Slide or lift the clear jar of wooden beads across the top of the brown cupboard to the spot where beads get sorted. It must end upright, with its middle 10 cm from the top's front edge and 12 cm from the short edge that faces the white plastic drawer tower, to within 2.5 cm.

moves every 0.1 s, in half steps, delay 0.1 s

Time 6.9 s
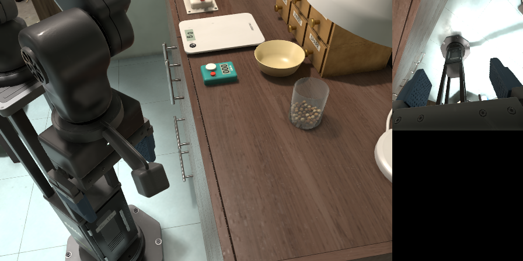C546 R469588314500600500441500420094

hold
R505502505
R514504514500498500500
R531506530500496498500
R549510545497494496500
R563514560497494496500
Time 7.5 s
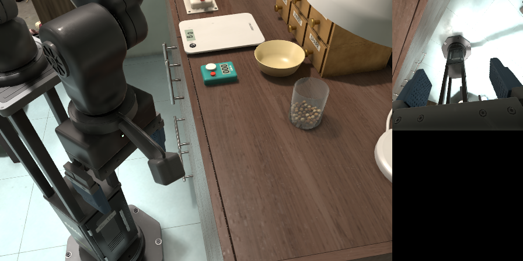C546 R474589318501600500442500418094

R572516566497492494500
R575516572497492494500
R577516572497492494500
R577516572499492494500
R577516572499492494500
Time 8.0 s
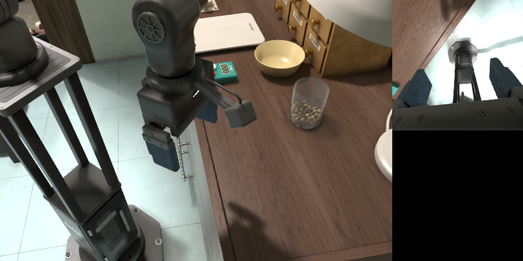C546 R493593336505600497448500415094

R577514574497492494500
R577516574497490494500
R577516572497490494500
R577516572499492494500
R577516572499492494500
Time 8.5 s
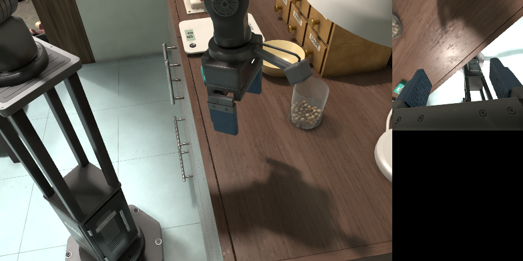C546 R514597356510599495455500411094

R577516572497492494500
R575516570497492494500
R573514570499492494500
R565512561499492496500
R554510551497494496500
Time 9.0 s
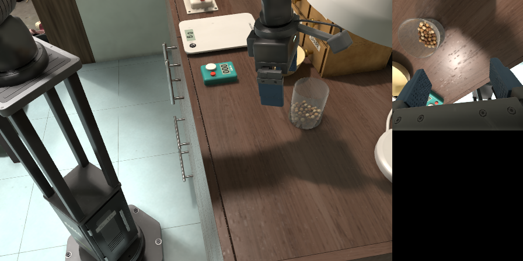C546 R534601375515599494462500408094

R537508535497496496500
R526506523
R514502512
hold
R500500500
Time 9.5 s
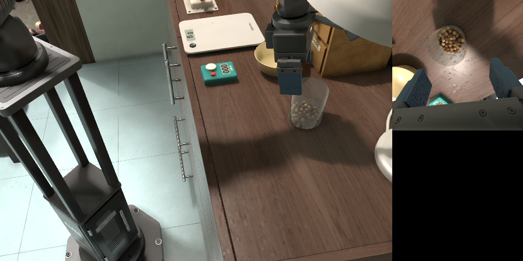C546 R542603382517598493464499407094

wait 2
R506500499
R518502501500498500500
R529516502
R535534501
R530552498
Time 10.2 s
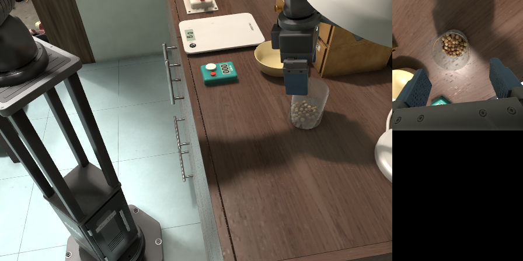C546 R545604382517598493465500406094

R520560497502500500500
R512556496
R510546497
R506534497
R504522497
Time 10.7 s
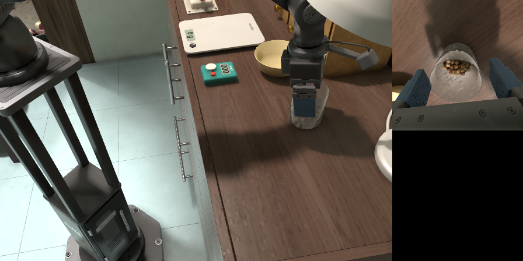C546 R550618381516598494465500406094

R502510500
hold
R500502500
R500500500500500500462
hold
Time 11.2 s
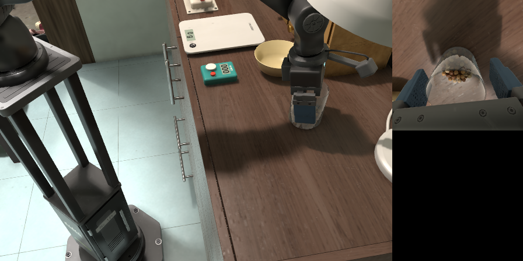C546 R551621381517598494465500406094

hold
hold
hold
hold
hold
hold
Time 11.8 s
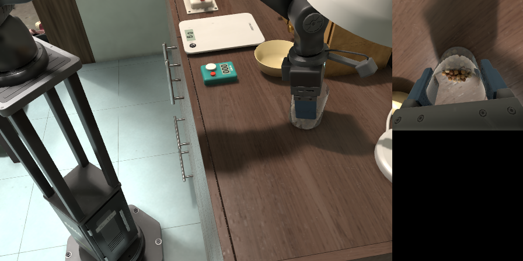C546 R551621381517598494465500406066

hold
hold
hold
R500492498
R499484496
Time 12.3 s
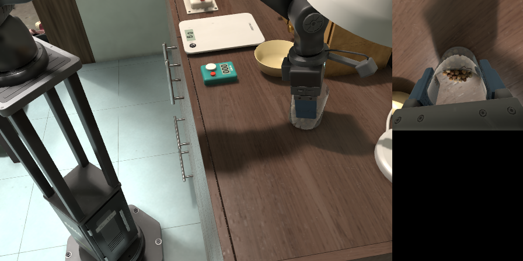C546 R551621381517598494465500406066

R494472485
R485468468
R478476447
R472490431
R467498424
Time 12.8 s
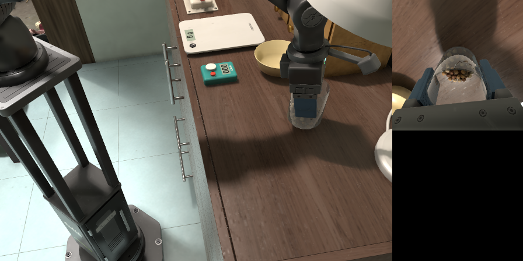C546 R548615375517598494465500406066

R466498422
R466500422
R466500422
R466500422
R466500422
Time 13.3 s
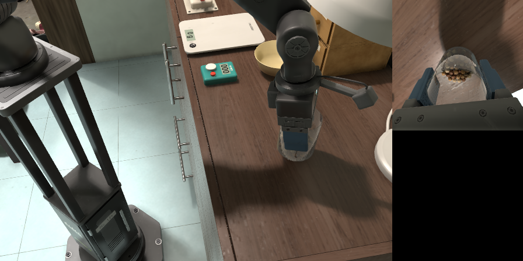C546 R539615354517598494465501406066

R469500426
R472500429498500500500
R476506443
R482512458
R490514475
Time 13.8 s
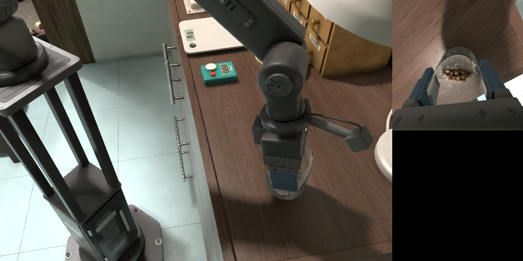C546 R531616335517598494465500406066

R496514488
hold
hold
hold
R500502502
R500506502
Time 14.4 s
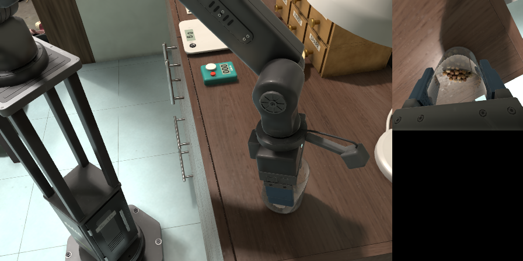C546 R530618332517598494465500406066

R500510500
R500512500
R500510500
R500508500
hold
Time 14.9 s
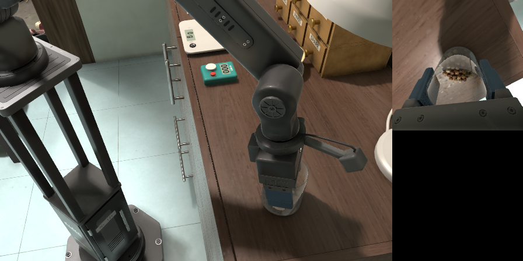C546 R530621332517598494465500406066

R500502500
hold
hold
R500502500500500500528
hold
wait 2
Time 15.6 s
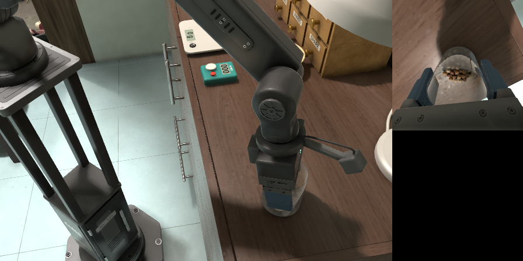C546 R530621332517598494465500406074

hold
hold
hold
hold
R496496501
R488492504
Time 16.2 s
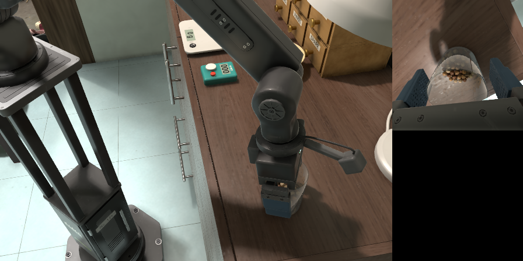C546 R530621332517598494465500406094

R475482508
R462470514
R448456520
R439448525
R437444525
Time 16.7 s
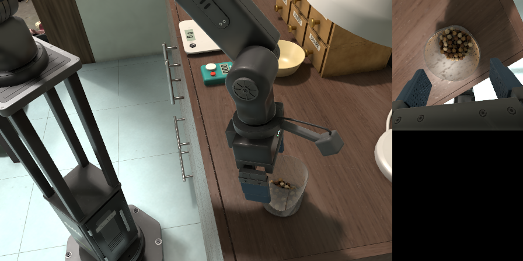C546 R520614335517598494465500406094

R439444523
R446452520
R456460517
R468472513
R479482507
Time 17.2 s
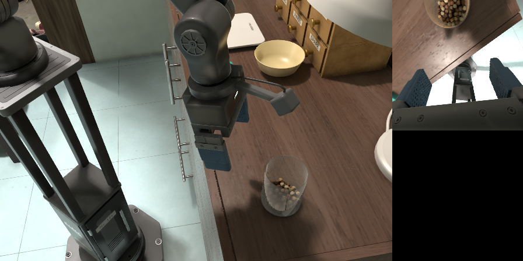C546 R506601341517598494465500406094

R490492503
R496496501
hold
R500500500
hold
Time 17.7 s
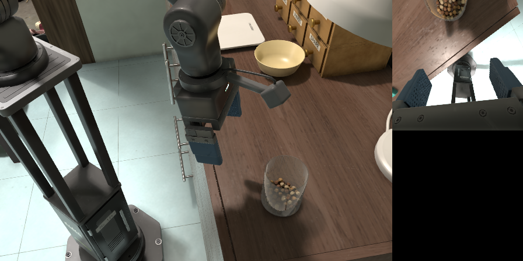C546 R504599341517598494465500406094

hold
hold
hold
hold
hold
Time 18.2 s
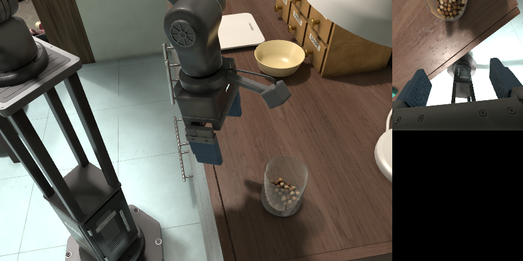C546 R504599341517598494465500406094

done
